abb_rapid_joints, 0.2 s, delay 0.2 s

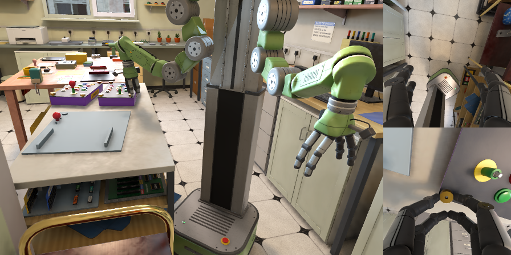R joints 87 -31 65 80 98 165 137, 70 -510 73, -12 7 -99, -54 -84 0, 23, tips 18 -20 146, 18 19 146, -18 8 142, -18 -6 142. L joints 38 -9 73 54 110 160 -147, 416 462 138, 0 0 -100, 79 -62 0, 126, tips 18 74 147, 18 -74 147, -18 -74 147, -18 74 147. Torso joints 757. Base. Camera 1109 442 494, -80 -45 -41, -50 86 3
T_ROB_R: MoveAbsJ [87.0,-30.8,65.1,79.7,97.6,165.0,137.2], vmax, fine, tool0;
T_ROB_R: g_MoveTo 23.2;
T_ROB_R: Set_thumb [18.5,-19.9,146.4];
T_ROB_R: Set_index [18.4,19.3,146.2];
T_ROB_R: Set_middle [-18.4,7.7,142.0];
T_ROB_R: Set_ring [-18.4,-6.1,141.5];
T_ROB_L: MoveAbsJ [38.3,-9.4,72.7,53.6,109.8,159.7,-146.6], vmax, fine, tool0;
T_ROB_L: g_MoveTo 126.1;
T_ROB_L: Set_thumb [18.4,74.0,146.6];
T_ROB_L: Set_index [18.4,-74.1,146.5];
T_ROB_L: Set_middle [-18.4,-74.1,146.5];
T_ROB_L: Set_ring [-18.4,74.1,146.5];
Set_torso [757.5];
Set_base [0.0,0.0,0.0];

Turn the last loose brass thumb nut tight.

T_ROB_R: MoveAbsJ [86.9,-31.2,65.7,79.3,97.6,165.0,138.2], vmax, fine, tool0;
T_ROB_R: g_MoveTo 36.1;
T_ROB_R: Set_thumb [18.5,-26.3,145.7];
T_ROB_R: Set_index [18.4,25.3,146.2];
T_ROB_R: Set_middle [-18.4,22.0,146.0];
T_ROB_R: Set_ring [-18.4,-22.0,145.6];
T_ROB_L: MoveAbsJ [38.3,-9.3,72.6,53.6,109.8,159.6,-146.6], vmax, fine, tool0;
